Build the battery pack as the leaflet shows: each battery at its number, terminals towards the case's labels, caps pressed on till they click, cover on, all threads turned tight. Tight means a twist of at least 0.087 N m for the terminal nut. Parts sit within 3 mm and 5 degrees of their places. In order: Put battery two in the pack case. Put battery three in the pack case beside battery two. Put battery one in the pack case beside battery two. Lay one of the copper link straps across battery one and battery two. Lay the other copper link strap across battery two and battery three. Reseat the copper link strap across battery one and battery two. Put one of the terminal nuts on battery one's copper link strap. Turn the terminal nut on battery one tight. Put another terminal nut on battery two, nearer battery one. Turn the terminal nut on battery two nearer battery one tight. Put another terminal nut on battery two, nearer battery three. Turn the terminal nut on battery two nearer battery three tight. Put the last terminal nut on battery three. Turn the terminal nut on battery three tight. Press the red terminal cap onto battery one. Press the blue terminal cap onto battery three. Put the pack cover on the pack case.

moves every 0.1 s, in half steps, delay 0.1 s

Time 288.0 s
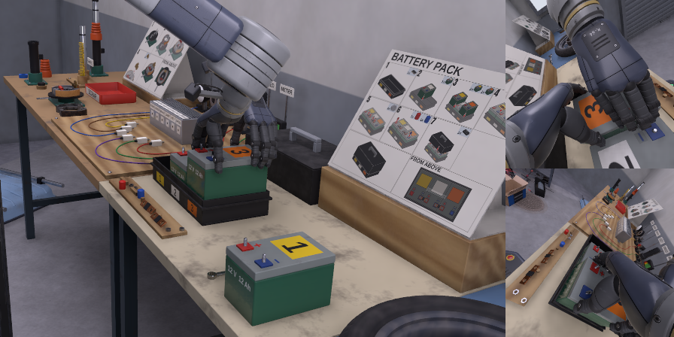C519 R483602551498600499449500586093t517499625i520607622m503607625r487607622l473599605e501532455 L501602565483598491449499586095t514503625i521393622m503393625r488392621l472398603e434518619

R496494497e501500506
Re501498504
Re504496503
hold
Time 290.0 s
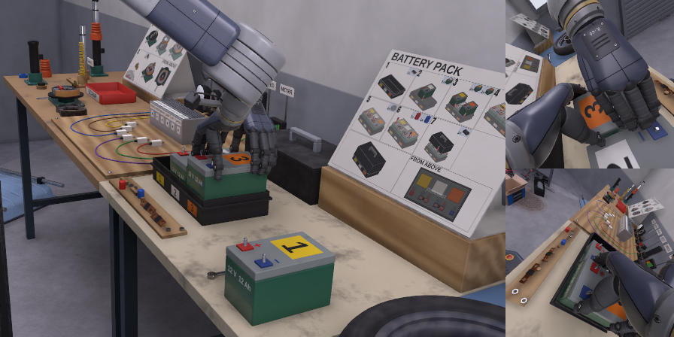C519 R483606551498600500450499586094t517499625i520608622m503607625r487607622l472600604e500534455 L501606565483598491449499586095t514503625i521392623m503393625r488392621l472398603e435520618

Rt500534499i500486503 Lt501466501
hold
Rt500533500m501487501 Lt501468501i499514503
Rt500532500i501487504r501496501 Lt502469501m501512501
Rt500531500i501488503
Rt500531500 Lt501470502i500513503
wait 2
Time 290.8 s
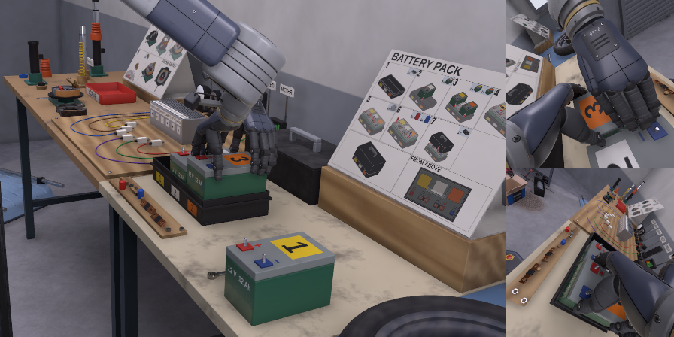C519 R483606551498600500450499586094t517498625i520608622m503607625r487607622l472600604e500534455 L501606565483598491449499586095t514503625i521393622m504393625r488392621l472398603e435520618

Rt500529500i500489503m501488500r500496501 Lt501472502i499512503m500511501
Rt500527501m500488501 Lt502474502i499510503
Rt501523498i500491504m500489500r500498500l500498501 L492510497t502484497i500508504m500509500r500505501l500504502
R500514498t500490498i501490501m500492500r500485499l500490504 Lt500510497i501503501m500515499r500522501l500513505
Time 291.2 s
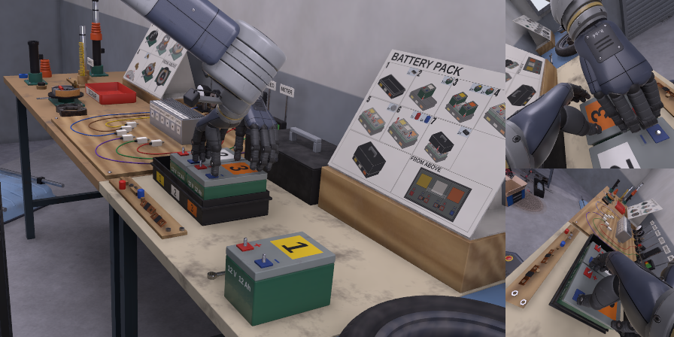C519 R483604551498600500449499586067t515515626i520598625m504596626r487603623l472600604e500533455 L502603564484598491449500586060t515479628i520404625m504403626r488395621l472398603e435519618

R500514500t501478497i501499500m500502499r500493499l500497501 Lt499517497i501509499m500509499r500515501l500508504
Rt501474496i500503498m500506499r500498499l500501499 Lt499526498i500498498m500497499r500503499l501502501
Rt501478496i500507499m500509500 Lt499519499i500494499m500488500r500492499
Rt500496500m500504500 Lt500512500m500487500r500491499l500496498
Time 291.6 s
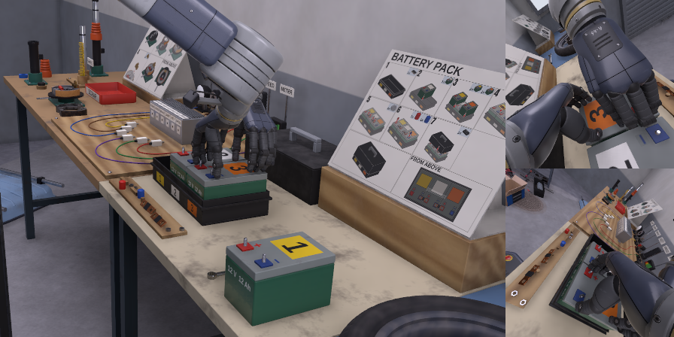C519 R482605552498600501449498586081t515498624i521594626m504594625r487595622l473593608e499534456 L501605564484598491449500586065t515491625i521411626m504413625r488410622l472406607e435521618

Rt499504501i500501500m500501500 Lm499490500
Rt499507502m500499500 Lm499493500r500499500
Rt500505501
hold
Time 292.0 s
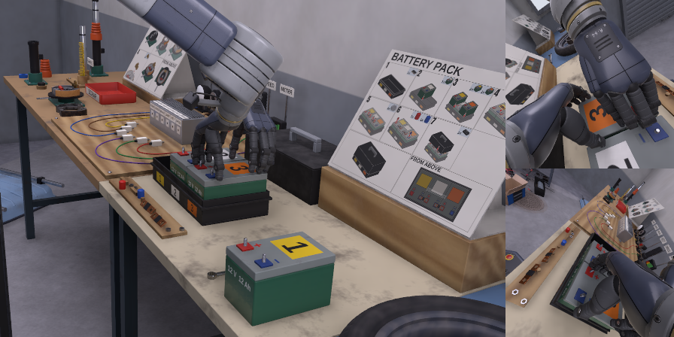C519 R483606551498600500449499586088t515495624i521598625m504598625r487597622l473594607e499534456 L501605565484598491449500586087t515503625i521403626m504400625r488402622l473405607e435521618

R498494498500500500500t500496500i500504500m500503500r500505500l499506497 L498494498500500500500t500506499i500494499m500496500r500495500l500493497
R498480498t500488497i500513497m500513498r500512498l499511494 L498478498t500514495i500485495m500490497r500485497l500489494
R501464492t500485495i500516495m500516496r500516496l499516490 L501462492t500515494i500485494m500489496r500483495l499484491
R507458467i500510495 L507458467r500489496
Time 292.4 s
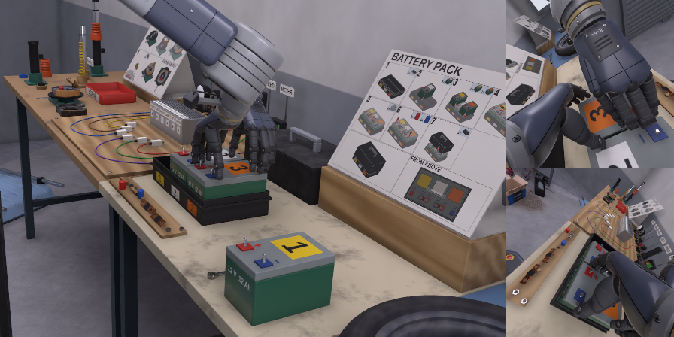C519 R483604551498600500449499586096t515492624i521603625m504602625r487603621l473597606e500534456 L501603564484598490449500586096t515509624i521397624m504394624r488397621l473400605e434520618

R514462437t500494497m500505498l499509494e510484437 L515464436i500496498e539476496
R523478409e502490413 L523480407e564484482
R530494389500500500500l499503498e488496399 L528494389e577494466
R531500384e477498395 L529498383e582500455
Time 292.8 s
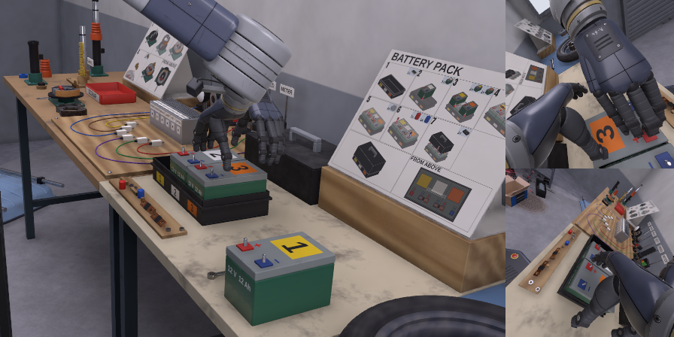C519 R486597539499600500449499586096t515481619i521613620m504614621r487614618l473607600e502531442 L505597552484598491449500586096t515519619i521387620m503386621r488386617l472390598e442515617

R529500383l499504497e468494399 L529498383500500498500e582500447
R529500383498500500500e463490405 L529498385e581500438
R529500383e458486410 L529498385e580498430
R531500384e455486418 L531500386e576500421
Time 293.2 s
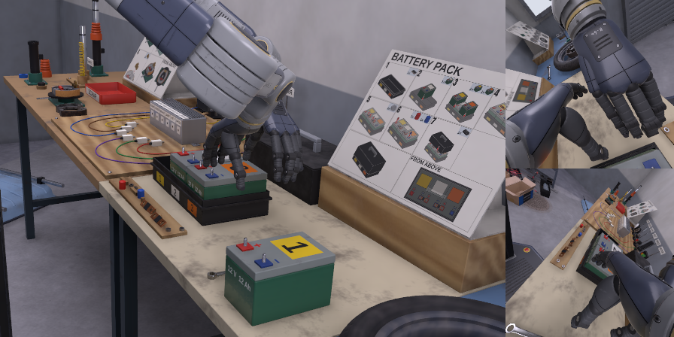C519 R494597514499600501450499586096t515481619i521613620m504614621r487614618l472609599e495530419 L512597527484598491449499586096t515519619i521387620m503386621r488386617l472390598e461515606

R531500386e451484427 L529500383e569502414
R531502384e452482435 L529500385500500498500e560504406
R531500386498500498500e453480444 L529498387e551506401
R531500387e454482450 L529498387e541508397
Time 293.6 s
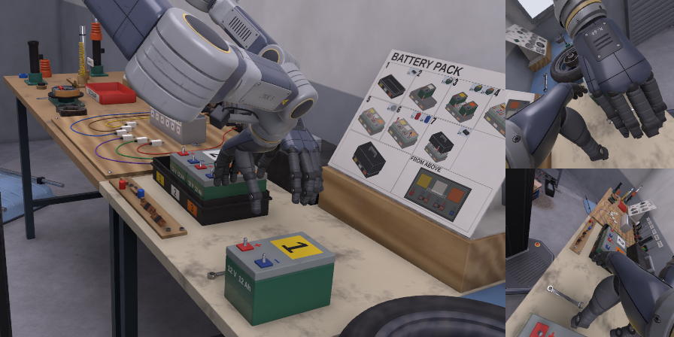C519 R501597488499600501450499586096t515481619i521613620m504614621r487614618l472609599e484526401 L520597501484598491449499586096t515519619i521387620m503386621r488386617l472390598e476514587

R530502391e460484461 L528500391498500498500e531510396
R525506407e470488473 L523506409e518514406
R518512430e480494485 L518512430
R508520463e492504497 L508522463
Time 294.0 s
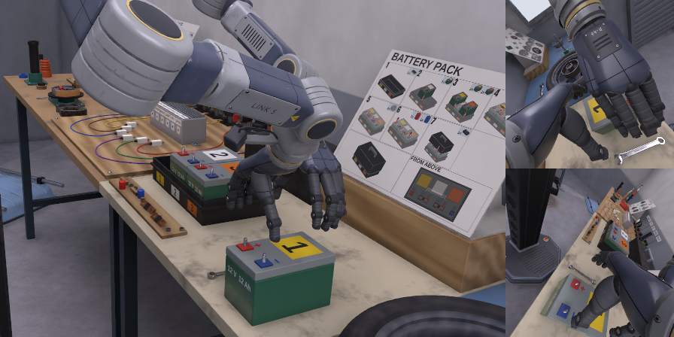C519 R508598464500600501450499586096t515481619i521613620m504614621r487614618l472609599e474523392 L526598477484598491450499586096t515519619i521387620m503386621r488386617l472390598e484516565

R502524488e501510506 L502524490
R500516500 L500514502
L497504504
R498498502
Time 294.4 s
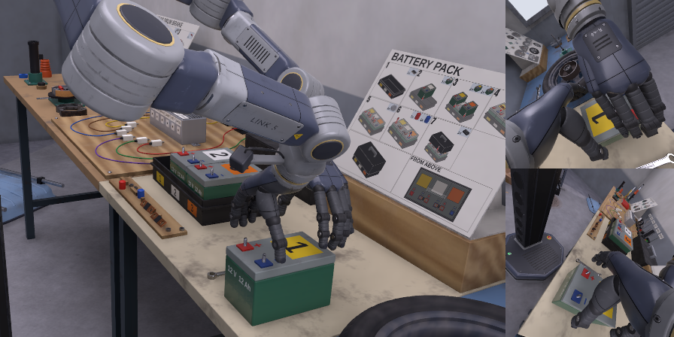C519 R510603459500600500450500586096t515481619i521613620m504614621r487614618l472609599e472524392 L528602472484598491449500586096t515519619i521387620m503386621r488386617l472390598e483520558

hold
L498498502
hold
R497496504
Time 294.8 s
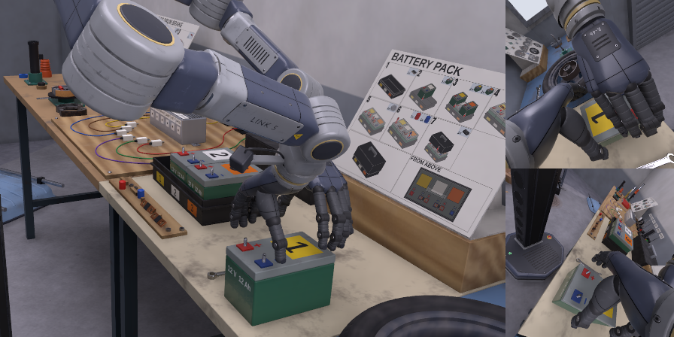C519 R510603459500600500450500586096t515481619i521613620m504614621r487614618l472609599e472524392 L528602472485598491449500586096t515519619i521387620m503386621r488386617l472390598e483520558

R497496506 L497496504
L497496504
hold
hold
R498510502 L498512502
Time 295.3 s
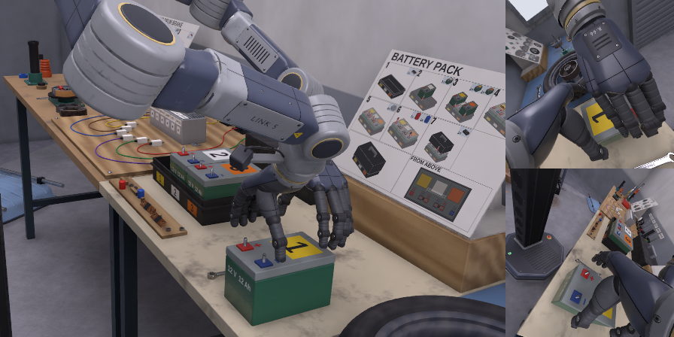C519 R510602460500600500450500586096t515481619i521613620m504614621r487614618l472609599e472524392 L528602472485598491449500586096t515519619i521387620m503386621r488386617l472390598e483520558

R498524502 L498526502
R498534502 L496534501
R498538502 L496536501
R498532502 L496532501
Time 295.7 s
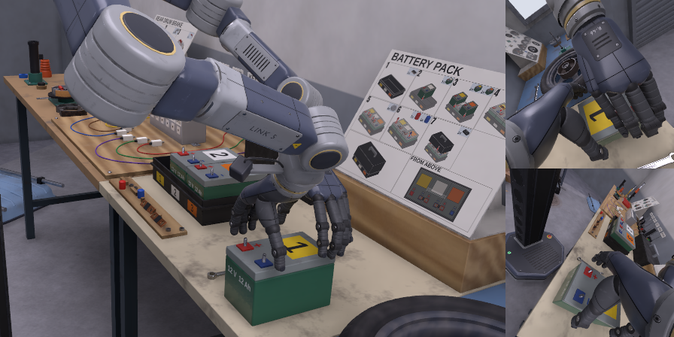C519 R510607460500600500450500586096t515481619i521613620m504614621r487614618l472609599e472527393 L528607472485598491449500586096t515519619i521387620m503386621r488386617l472390598e482524556

R498524502 L498524502
L498512502
R496502499
hold
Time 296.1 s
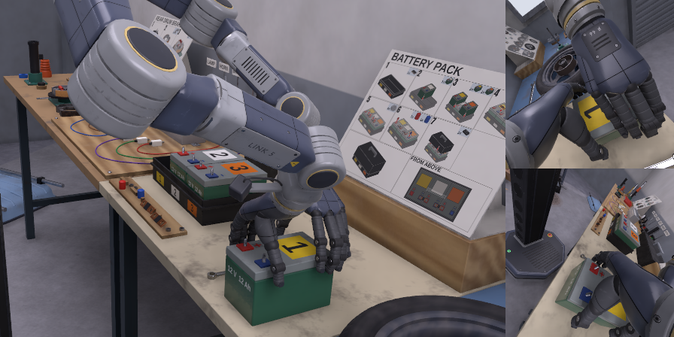C519 R510613460500600500450500586096t515481619i521613620m504614621r487614618l472609599e472530395 L528613472485598491449500586096t515519619i521387620m503386621r488386617l472390598e480528553

R498498502
Rt500504503i500497502m500495503r500495503l500492505 Lt500497502i500504502m501504502r500505503l500508505
Rt500505503m500494503r500494503 Lt500496503i500505503m501505503l500509506
Rt500506503i500496502m500494503r500494503 Lr500506503
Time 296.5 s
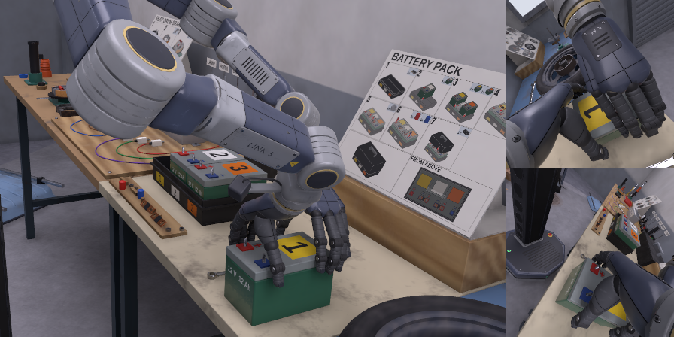C519 R510613460500600500450500586096t515481620i521613620m504613622r487614618l473608600e472530395 L528613472485598491449500586096t515519619i521388620m504387621r488386618l472391599e480528553

Rt500508503i500495503m500494502r500494502l499495503 Lt500496503i500504503m500505503r500506502l500505503
Rt500506502m500495501r500495501l499495503 Lt500495502i500501500m500505502r500505501
Ri500495502m500495500r500496501 Lt500494502m500505501r500504501
Rt500499500i500499500m500495500r500495500l500496502 Lt500494502m500505500r500506500l500503501
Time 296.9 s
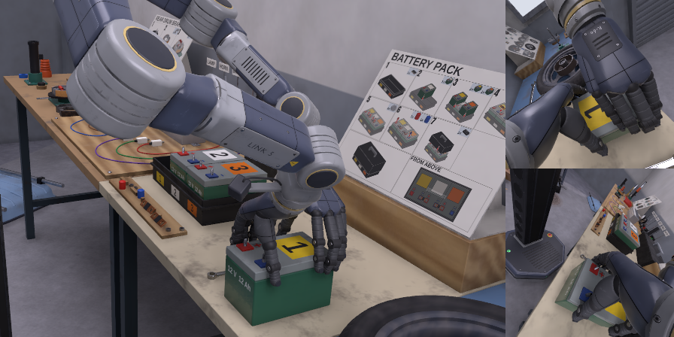C519 R510613460500600500450500586096t515489623i521610623m504605625r487605622l472599605e472530395 L528613472485598491449500586096t515514622i521391623m504393625r488394621l472401605e480528553

Ri500497501m500499500l500503499 Lt500492502i500499500m499500500r500501500l500503501
Rt500516503i500492503m500496501r500498500 Lt500495501i500498499m500501500l500499500
Rt501534504i499483505m500492501r500496501 Lt500484503i500506502m500505501r500504501l500494497
Rt502546502i499477505m500488501r500494501 Lt501469503i499515504m500512501r500507502
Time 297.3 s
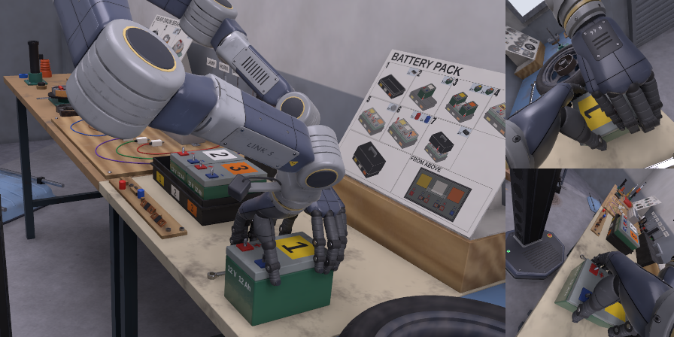C519 R510613460500600501450499586096t515488623i521608623m504604625r487603621l473598606e472530395 L528613472485598491450500586096t515508624i521390622m504394625r488395621l472404606e480528553

Rt501541503i499477505 Lt501456501i499522505m500516501r500510502
Rt501538502i500475506m500485501r501492502l499500500 Li499519504m500516501r500510502
Rt501538501i500475505m500484500r501491502 Lt501458499i499519504m500517501l500500501
Rt501540501
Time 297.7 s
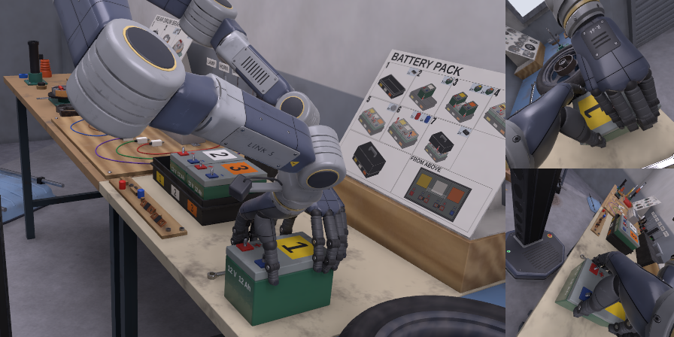C519 R510612460500600501449499586096t515494625i521607624m504604625r487604621l473598606e472530395 L528613472485598491450500586095t515504625i521394623m504395625r487395621l472399604e480528553

hold
Rt501543501i499475505r500493501 Li500519504
hold
R498498500e506492499 L498496500
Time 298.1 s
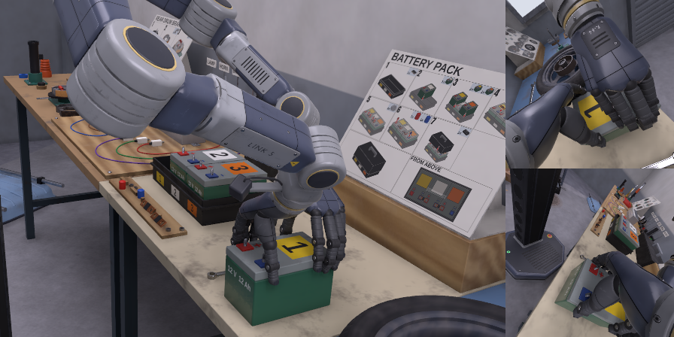C519 R510612460499600501450499586096t515493625i521606624m504603625r487603622l472597606e472530395 L528613472485598491450500587094t515504625i521394623m504395625r487395621l472401605e480528553

R498492500 L498490500
R498488500 L498488500
R498486500 L498484500
R498482502 L498480500
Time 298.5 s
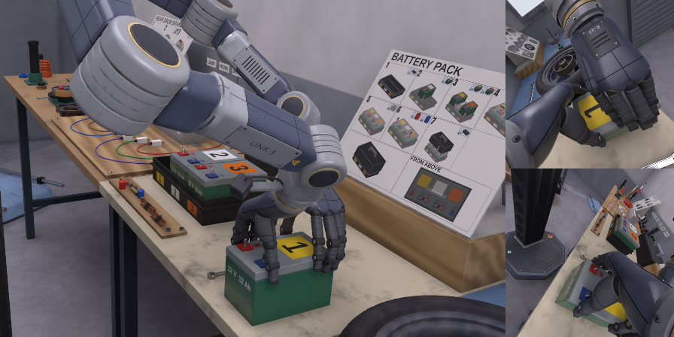C519 R510612460499600500449499586096t515494625i521607624m504604625r487604622l472597606e473529395 L528613472485598491450500587094t515504625i521394623m504395625r487395621l472401605e480528554

R498478502 L498478500t500459500m501518501r501511502
R498476502 L498474502500500498500t502456499i500520504m501515501r501507502
R497474504 L498474502
hold
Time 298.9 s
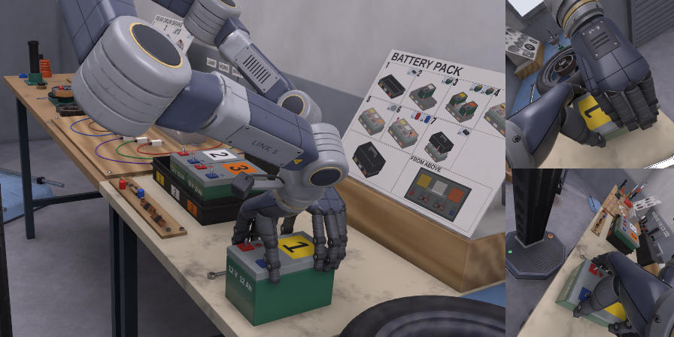C519 R510611459499600500449500586096t515494625i521606624m504603625r487604621l472597606e473528394 L528612472485598491450500587095t515504625i521394623m503395625r487395621l472401605e480527555

L495470503
R495472503
hold
hold
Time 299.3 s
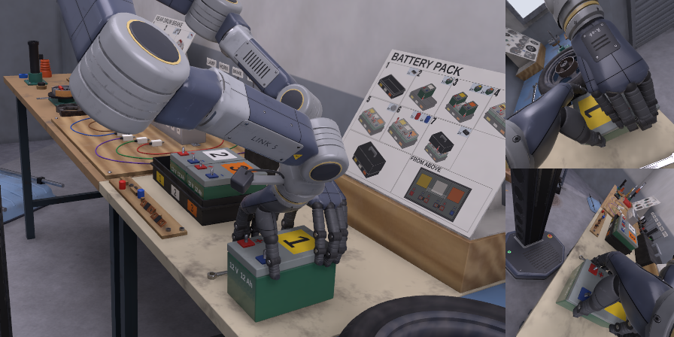C519 R510609459500600500450500586096t515494625i521606624m504603625r487603622l472597606e472527394 L529609472485599491450500587094t515503625i521394623m504394625r487394621l472400605e481525556

R496478510 L497478508
R497468516 L500468514e509488510
R500462522 L502460523r501507502e509482518
R501460529 L501458529e510480524
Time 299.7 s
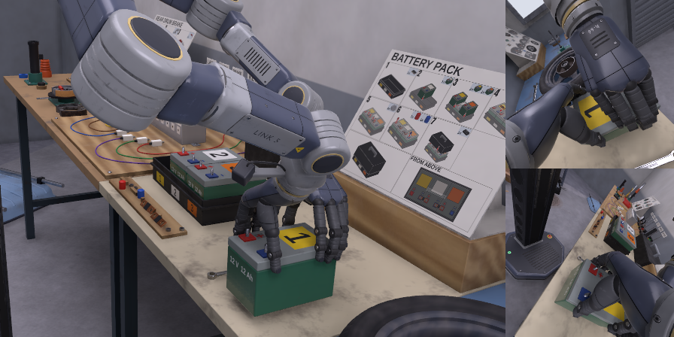C519 R511606461500600500449500586096t516494625i521606624m504603625r487603622l472597606e474526394 L529607474485598492450500587094t515503625i521393623m504394625r487394621l472400605e482523559

R500462535 L502460535e507482530
R501464541 L501464541e505486533
R502470549 L502468549e502490535
R501474555 L501472555e498492538
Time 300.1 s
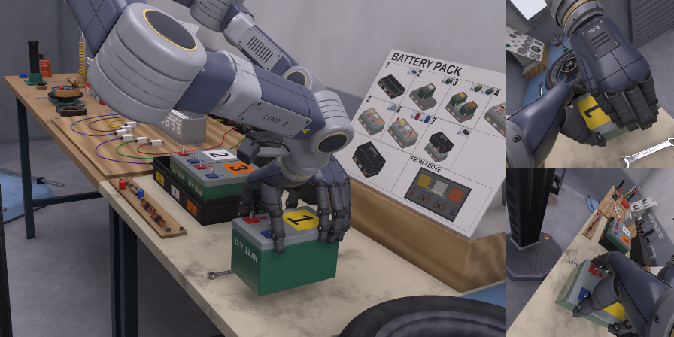C519 R512602468500600500449500586096t516494625i521606624m504603625r487603622l472597606e477525395 L530602480485598492450500587094t515503625i521393623m504394625r487394622l472400605e482521565

R499476557 L501474557500500500500e496494536
R499474557500502498500 L501474555e494496534
R499474557 L501474555e494494534
R499476555 L501474555e492492535
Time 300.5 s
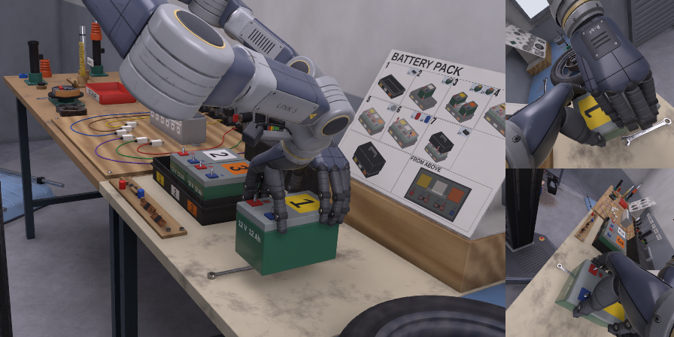C519 R513599480500600500450500586096t516494625i521606624m504603625r487603622l472597606e484525401 L531600492484598492450499587094t515503625i521394623m504394625r487394622l472400605e480520575

R501476555 L501474555e491494533
R501474555 L501474555e491494531
R499474553 L501474553e492496527
R498476548 L500476549e492496523
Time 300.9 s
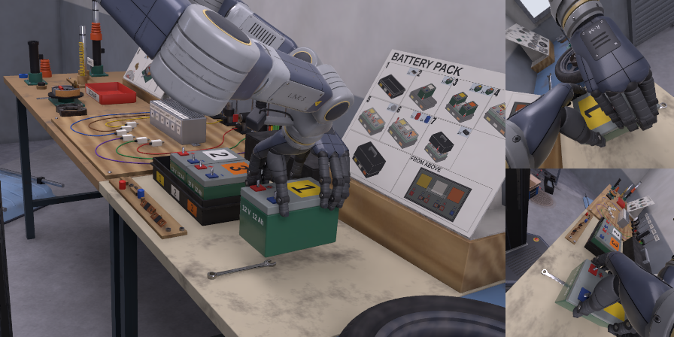C519 R514597491500600500450500587096t515494625i521606624m504603625r487603622l472597606e490525408 L532597504485598492450500587094t515503625i521393623m504394625r488394622l472400605e477519583

R497478540 L499476540500500500500e493494519
R498480534 L499478532e496494513
R498480526500502498500 L498480524e501492508
R497482518 L497480518e501492506
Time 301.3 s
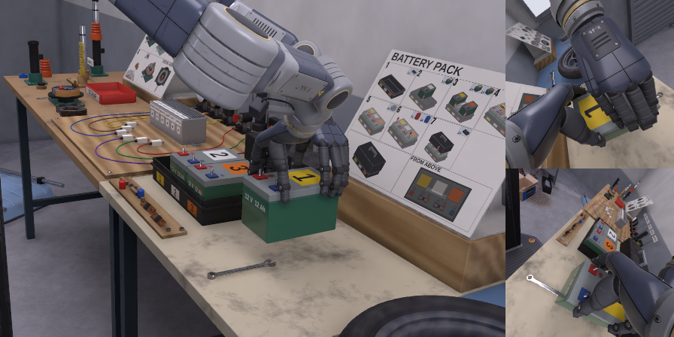C519 R515595501500600500450500587096t516494625i521606624m504603625r487603622l472597606e495525414 L533596513484598492451499587094t515503625i521394623m504394625r488394622l472400605e474519588

L496482510e500500502
R496484501 Lr500506501e502498498
Le505496497
Le505496497
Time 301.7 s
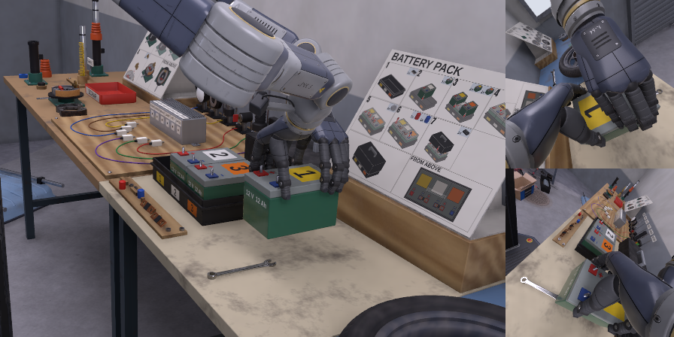C519 R515595503500600500450500587096t515494625i521606624m504603625r487603622l472597606e496525416 L533595516484598492451499587094t515503625i521393623m504394625r487394621l472400605e473519590

L496484501498500498500e505498497
Le505498497
R492486501
hold
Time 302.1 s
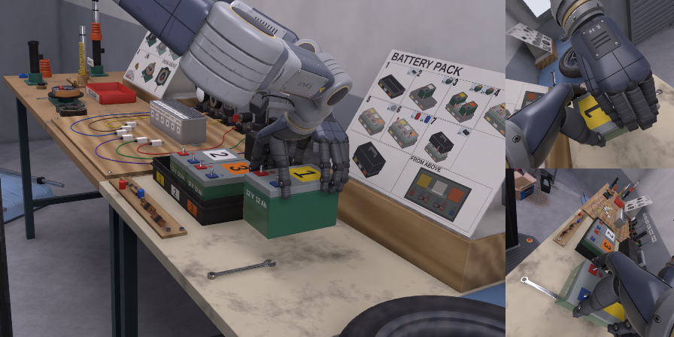C519 R515595503500600500450500587096t515494625i521606624m504603625r487603622l472597606e496525416 L534595516484598492451500587094t515503625i521393623m504394625r487394621l472400605e473518590

R492484499
hold
hold
hold
R492480511 L496480512
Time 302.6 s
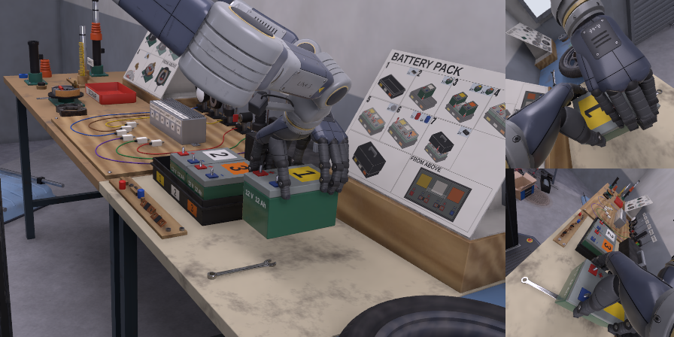C519 R515595503500600500450500587096t515494625i521605624m504603625r487603622l472597606e496525415 L533595516484598492451500587094t515503625i521393623m504394625r487394621l472400605e473519590

R492476521 L494474521e500492510
R493470531 L495468532e495490517
R492466537500502500500 L496466538e495488519
R493464543 L495464544e490490523
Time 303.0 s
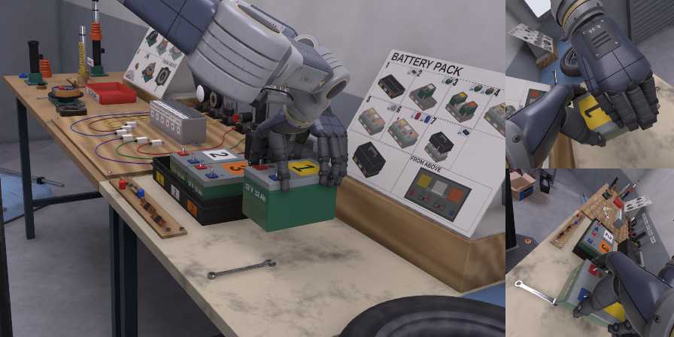C519 R515592508500600500451500587096t515494625i521605624m504603625r487603622l472597606e498524418 L533593520484598491451500587094t515503625i521393623m504394625r487394621l472400605e472518592

R493464545 L495462546e488488524
R492460547 L494460548e490488523
R490460547 L492460547500500500500e488486522
R486464548 L490462549e486486524
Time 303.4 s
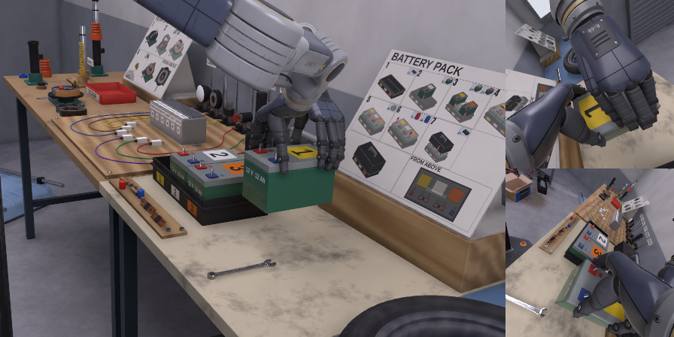C519 R514587518499600499451500587095t515494625i521605624m504603625r487603622l472597606e502522425 L533588531484598492451500587094t515503625i521393623m504394625r487394621l472400605e468516599

R484466550 L486466550498498500500e484488526
R479470551500502500500 L481470552e479490527
R475474553 L477474553500500500500e475492526
R469478554 L471478554e473494526
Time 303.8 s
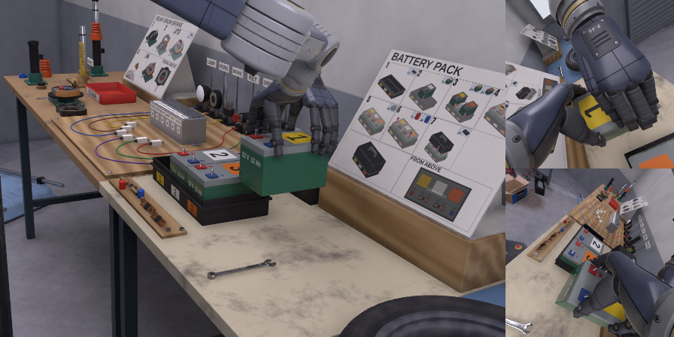C519 R511584529499600499451500587095t514494625i521605624m504603625r487603622l472597606e506520434 L530585542484598491451500587094t515503625i521393623m504394625r487394621l472400605e462514605

R465482551 L467480551e469496527
R463484551 L465482551e467494527
R463484551 L465484551e470496523
R463484551 L465484551e468500521
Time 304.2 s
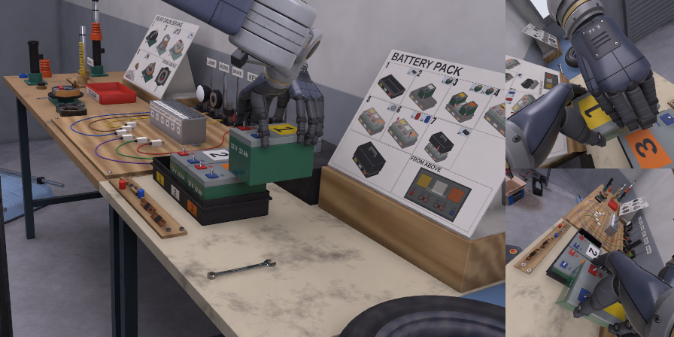C519 R505583541499600499451501587095t514494625i521605624m503603625r487603622l472597606e508519444 L523584554484598491452500587094t516503625i521393623m504394625r487394621l472400605e454513612

R464486549 L466484549e468500519
R464484549 L466484549e468496519
R464484549e499494553 L466484549e469494517
R464484549e495494554 L466484549e471494517
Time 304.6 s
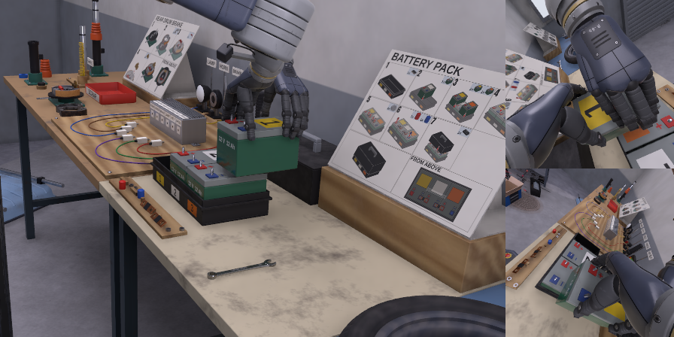C519 R497583553499600498451501587095t514494625i521605624m503603625r487603622l472597606e508519454 L516584566484598491452500587094t516503625i521393623m504394625r487394621l472400605e444513617

R466484549502500498500e493494556 L468482549e469498515
R464484549e493494556 L466482549e470496511
R464484549e491492557 L466484549e470494511
R464484549e487492557 L466484549e472498512
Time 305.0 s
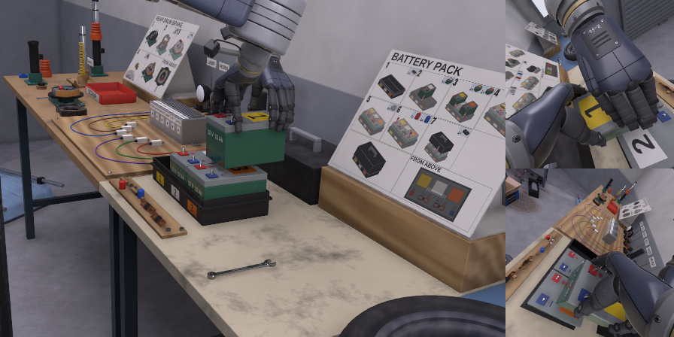C519 R490583565498600498451501587095t514494625i521605625m503603625r487603622l472597606e507518466 L509584577484598491451500587094t516503625i521393623m504394625r487394621l472400605e435513621

R464484549e485494556 L466484549e474496510
R464484549e482492558 L466484547e474494508
R466484549e478492557 L466482547e477494506
R466484549e474492557 L468482547e479496507
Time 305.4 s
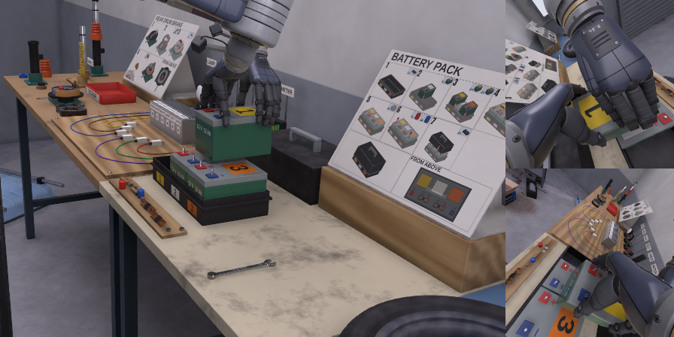C519 R483583576499600498451501587095t514494625i521605625m503603625r487603622l472597606e503517478 L502584589484598491451500587094t516503625i521393623m504394625r487394621l472400605e427512623

R466484549e472492558 L466484547e481494507
R464482549e468492558 L466484547e483496507
R464482549e464490559 L466482549e483496505
R466482549e460490558 L466482547e487496504
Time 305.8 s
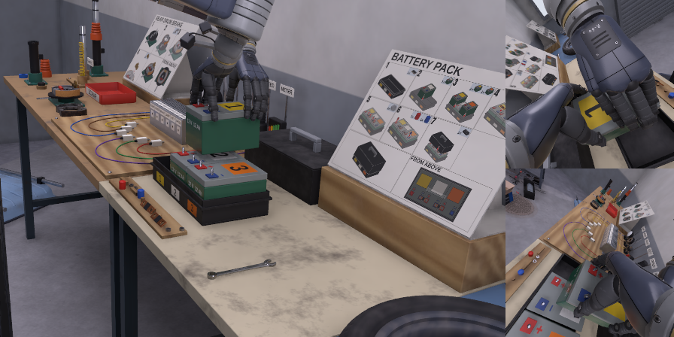C519 R476583588498600498451501587095t514494625i521605625m503603625r487603622l472597606e497517489 L495584601484598491451500587094t516503625i521393623m504394625r487394621l472400605e420512624

R466482547e458490560 L466482547e489494504
R464484545e454492557 L466482545e491494505
R463482541e453490553 L465482539e489496504
R460484524e466492537 L462484522e483496503
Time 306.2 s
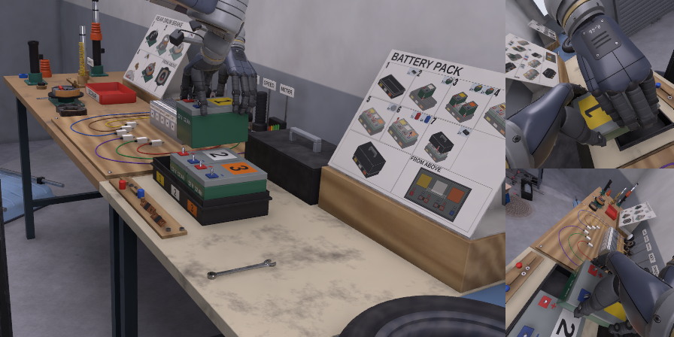C519 R469584599498600498451501587095t513494625i521605625m503603625r487603622l472597606e488516501 L488584612484598491451500587094t516503625i521393623m504394625r487394621l472400605e415511624

R457484505e485494518 L459486503e477496502
R460486487e499496504 L460486485e475498502
R465486478e509494497 L465486478e478500500
R471492477e507498495 L472490475e484504499
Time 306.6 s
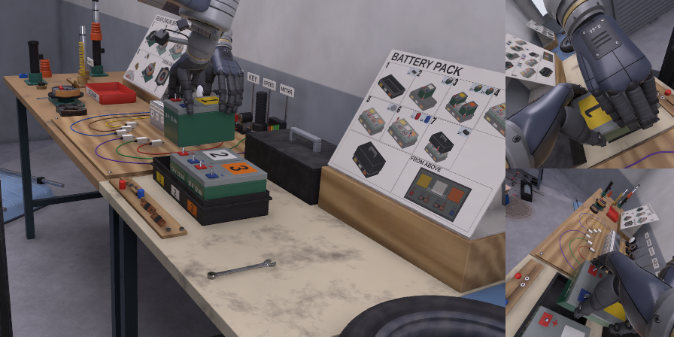C519 R461584601499600498451501587095t513494625i521604625m503603625r487603622l472597606e484516504 L480585614484598491451500587094t516503625i521393623m504394625r487394621l472400605e408511624

R477498480e502502498 L477498480e490506500
R484508487e493506503 L486508486e500510500
R491514492e489510506 L493514491e510514500
R497514495e487512508 L497514493e514516500
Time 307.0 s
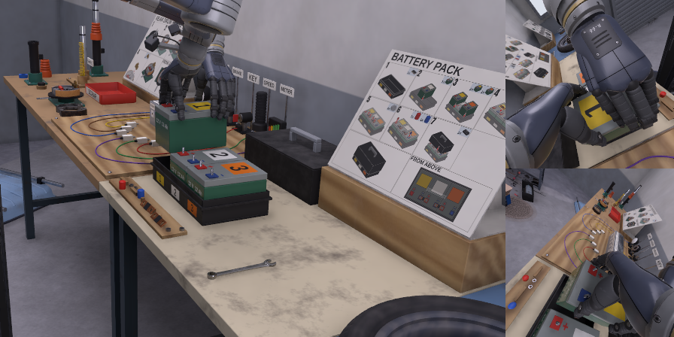C519 R457588598499600498451501587095t513494625i521604625m503603625r487603622l472597606e485517502 L476589611484598492451499587094t517503625i521393623m504394625r487394621l472400605e404512623

R499512496e487510508 L499512494e516514501
R497508493e487508508 L499506492e514512500
R497502493e491504507 L497500491e514510500
R497492493e495502507 L497492491e512504502
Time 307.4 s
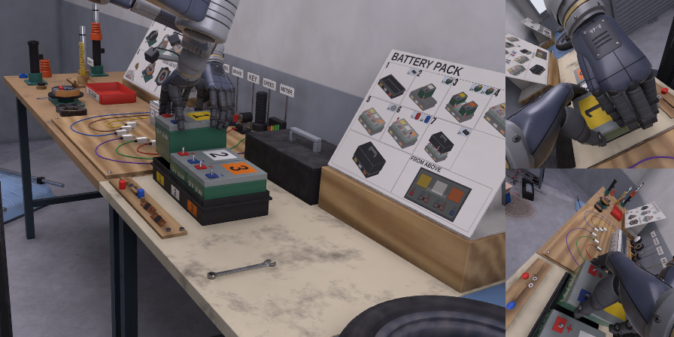C519 R457594598499600498451501587095t513494625i521604625m503603625r487603622l472597606e483520503 L476594611484598491451500587094t517503625i521393623m504394625r487394621l472400605e405516622

Re495496507 Le512500502
Re495494507
Re497492508
hold
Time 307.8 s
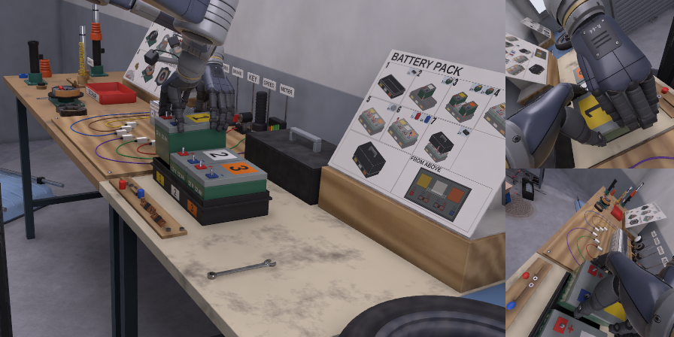C519 R457595598499600498451501587095t513494625i521604625m503603625r487603622l472597606e482521503 L476595611484598491451500587094t517503625i521393623m504394625r487394621l472400605e405516622

L499484494
hold
R499484494 L501484492498500502500
R502484490500502500500 L502486488
